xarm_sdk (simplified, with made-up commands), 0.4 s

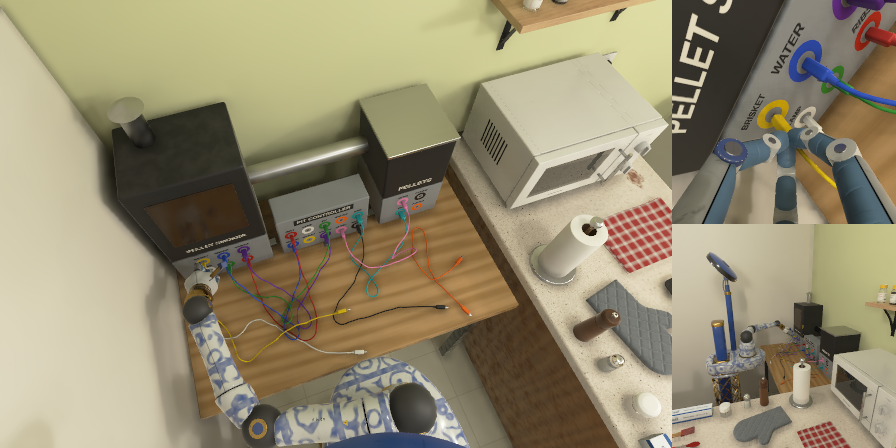R 636 418 133, 75 0 -66, -66 -1 -75, 0, tips 0 -3 145, 7 7 147, -7 6 148. Base. Camera 10 180 1335, 47 -15 -87, -32 -95 -1
arm.set_servo_cartesian([635.7, 417.6, 133.4, -131.4, -0.3, -89.5])
arm.set_gripper_position(0)
arm.move_thumb(0.0, -2.6, 145.0)
arm.move_index(7.1, 7.2, 146.9)
arm.move_middle(-6.5, 6.5, 147.6)
base.move(0.0, 0.0, 0.0)

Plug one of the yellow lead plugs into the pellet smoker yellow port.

arm.set_servo_cartesian([645.3, 416.5, 132.7, -130.7, -0.2, -89.5])
arm.set_gripper_position(149)
arm.move_thumb(0.0, 14.1, 133.3)
arm.move_index(-19.1, -10.8, 125.5)
arm.move_middle(20.3, -12.1, 124.8)
base.move(0.1, 0.0, 0.0)
